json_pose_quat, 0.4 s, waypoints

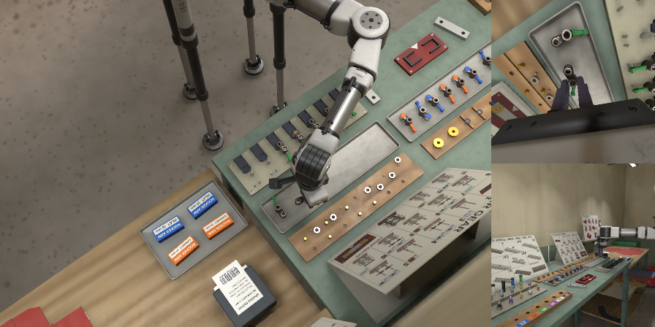R 787 -70 905, -1 -1 -100, -100 1 1, 16. Base. Camera 1161 -326 2236, -36 10 -93, 40 92 -5
{"arm": {"position": [0.787, -0.070, 0.905], "rotation": [0.005, 0.704, -0.710, 0.000], "gripper": 0.016}, "base": [0.000, 0.000, 0.000]}

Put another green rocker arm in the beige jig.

{"arm": {"position": [0.731, -0.089, 0.923], "rotation": [0.003, 0.508, -0.861, -0.001], "gripper": 0.009}}
